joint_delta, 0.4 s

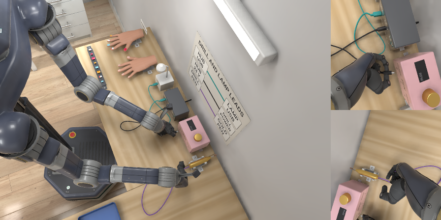R joints 19 31 -12 66 18 -77 80, 603 -230 895, 26 72 -65, 25 -70 -67, 12, tips 18 28 106, 17 66 108, 7 43 74, -10 40 66, -21 39 59. L joints -42 35 15 48 -27 -66 165, 577 -43 829, 67 -39 -63, 25 -69 68, 1, tips 16 -34 108, 25 -54 108, 7 -45 62, -10 -43 55, -22 -42 50. Torso joints 692. Base. Camera 426 -469 2069, 9 41 -91, 100 -7 6

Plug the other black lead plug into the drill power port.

R500500500500500500500501t500500500i500500500m500500499r500500500l500501499 L485475473539459444473499t502490495i496509494m500500500r500500500l500500500
